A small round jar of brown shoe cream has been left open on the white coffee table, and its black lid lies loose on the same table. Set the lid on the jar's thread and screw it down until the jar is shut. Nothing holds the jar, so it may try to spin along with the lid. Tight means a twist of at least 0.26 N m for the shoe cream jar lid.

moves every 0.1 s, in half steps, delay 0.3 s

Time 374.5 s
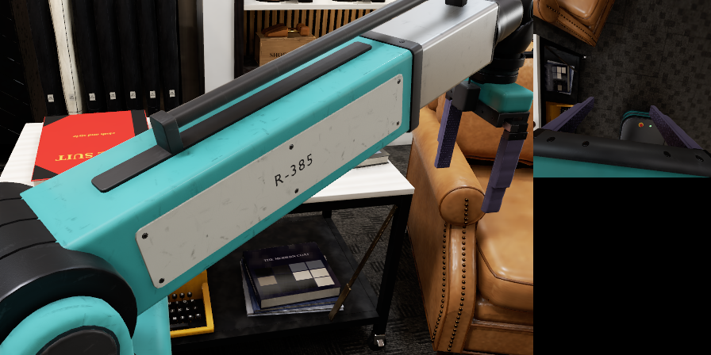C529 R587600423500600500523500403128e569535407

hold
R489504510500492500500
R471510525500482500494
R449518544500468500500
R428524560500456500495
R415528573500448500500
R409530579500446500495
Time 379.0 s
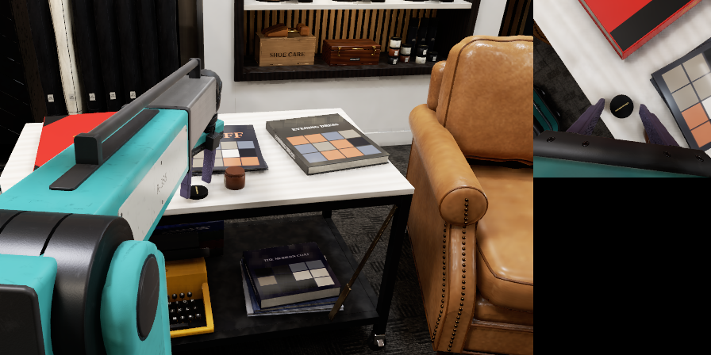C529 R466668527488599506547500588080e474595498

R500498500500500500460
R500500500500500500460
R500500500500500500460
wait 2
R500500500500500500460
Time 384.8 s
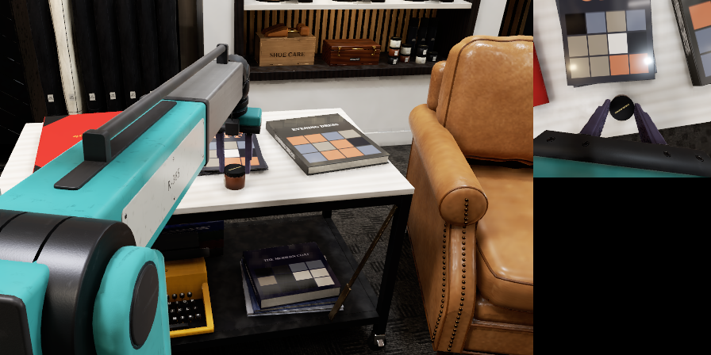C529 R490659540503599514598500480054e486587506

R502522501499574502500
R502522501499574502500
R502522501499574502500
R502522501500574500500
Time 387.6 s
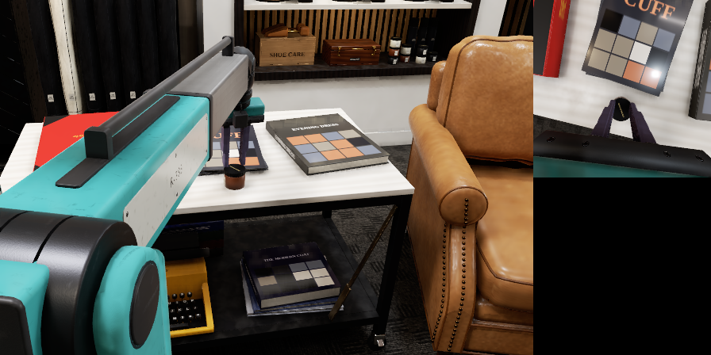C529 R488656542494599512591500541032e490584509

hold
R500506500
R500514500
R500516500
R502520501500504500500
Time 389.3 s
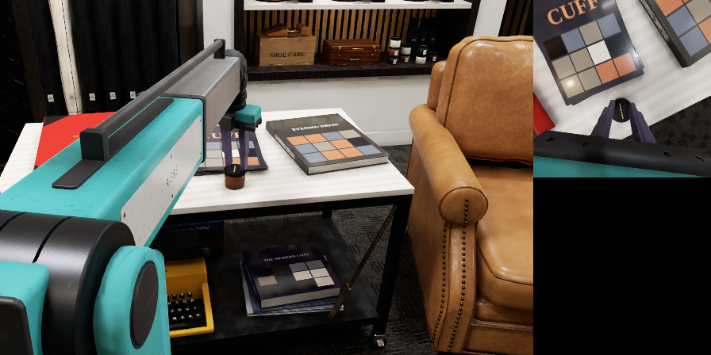C529 R491657542507599512587500450032e484586510

R506540493500576500500
R504540493498572499500
R503540495498560499500
R502540494500544500500
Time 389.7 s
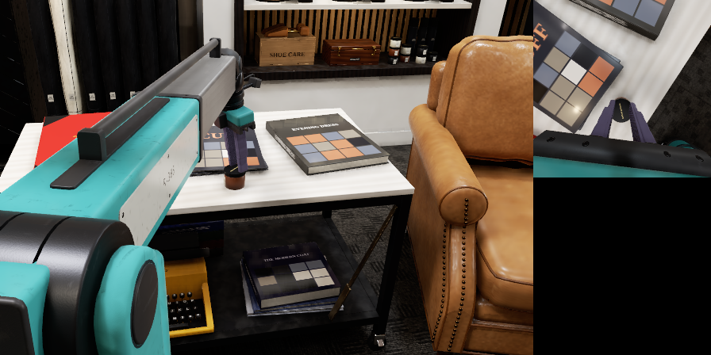C529 R492657541511599507548500413032e482586512

R503540497500526500500
hold
hold
R501528498
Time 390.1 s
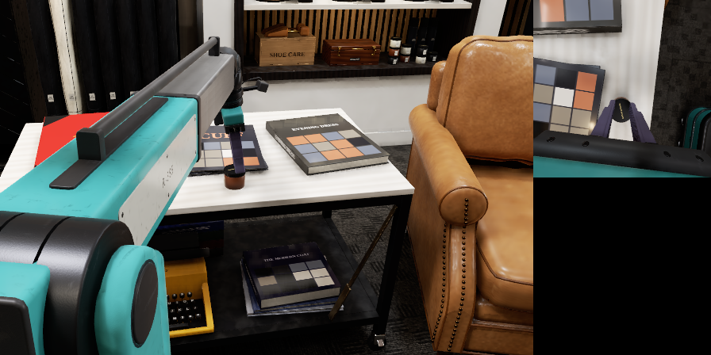C529 R492657540513599503515500401032e482586514

R501516498
R501506498
R501490496501502498513
R501466490
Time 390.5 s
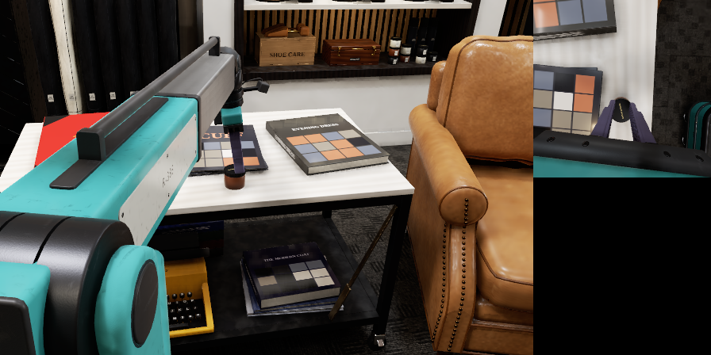C529 R493657540513599502511500401032e482586514

R498438483500500500540
R498420470500500500540
R497410458500500500540
R495412447498500499540
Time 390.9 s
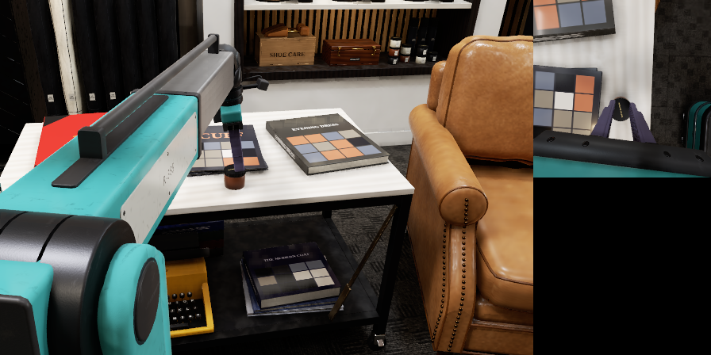C529 R492653539514599502511500401032e481579512

R495420443498500499540
R495440449500500500533
R496460462
R499480481
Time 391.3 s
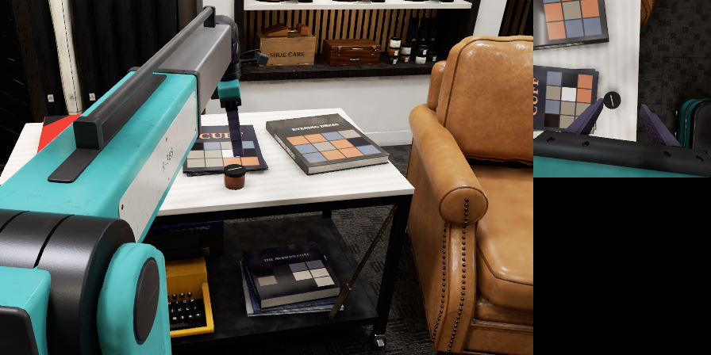C529 R492636531514599502511500401095e480567505

hold
hold
R500502500
hold
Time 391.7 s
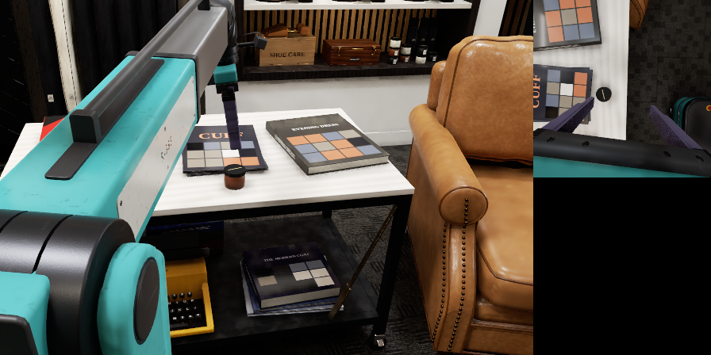C529 R491626522514599502511501401128e480558496

hold
hold
hold
hold
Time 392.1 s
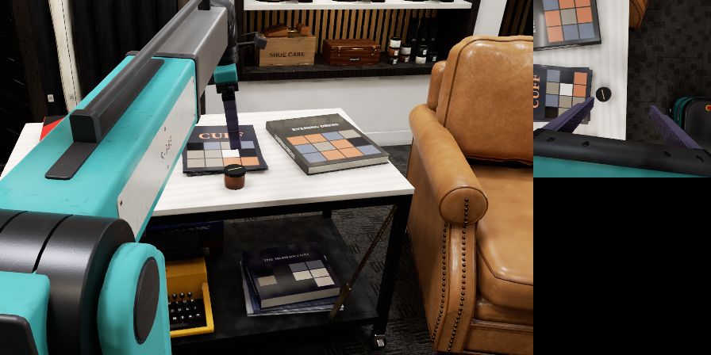C529 R491627522514599502511500401128e479558496

hold
hold
hold
hold
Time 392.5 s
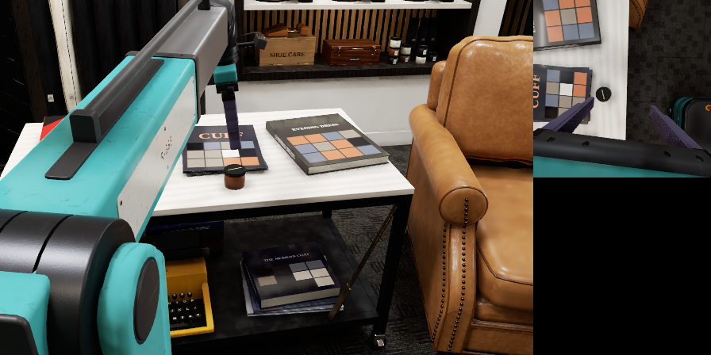C529 R491627522514599502511500401128e479558496

done
